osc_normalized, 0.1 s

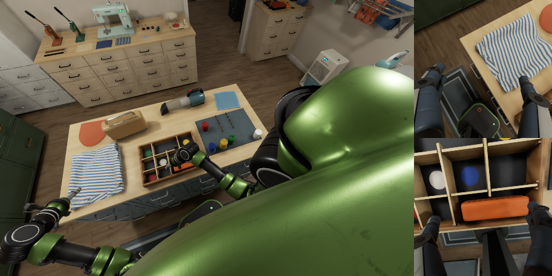R 425 -74 94, 17 -6 -98, -27 -96 1, 126, tips 0 -85 140, 12 82 142, -12 83 142. L 466 433 245, 40 32 -86, 63 -77 1, 126, tips 0 75 145, 12 -74 147, -12 -74 147. Base. Head -34 60. Camera 88 -38 933, 41 -28 -87, -56 -83 0

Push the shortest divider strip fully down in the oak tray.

[0.024, 0.091, -0.001, 0.006, 0.062, 0.006, -1.00, 0.000, 0.008, 0.006, 0.000, -0.010, 0.007, 0.000, -0.008, 0.004, 0.002, 0.001, -0.001, 0.000, 0.000, 0.000, -1.00, 0.000, 0.000, 0.000, 0.000, 0.000, 0.000, 0.000, 0.000, 0.000, 0.000, 0.000, 0.000, 0.000, 0.000]
